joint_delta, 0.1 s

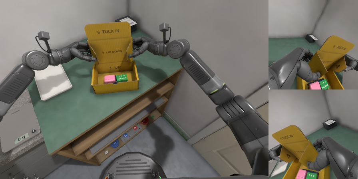R joints 51 27 -42 89 72 -43 51, 578 -9 991, -8 90 -44, 100 9 0, 52, tips 15 13 124, 21 80 125, 4 80 125, -12 81 122, -27 83 109. L joints 41 50 -35 97 87 -38 47, 562 157 990, 7 -89 -44, -100 -8 1, 53, tips 15 -12 124, 21 -80 125, 4 -80 125, -12 -81 122, -28 -83 109. Torso joints 284. Base. Head -2 52. Camera 89 -15 1366, 58 -1 -82, -4 -100 -1

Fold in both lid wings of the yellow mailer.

R506487496485494503499499t500501500i500500500m500501500r500500500l500500500 L510487494489489498505499t501498501i500500500m500499500r500500500l500500500
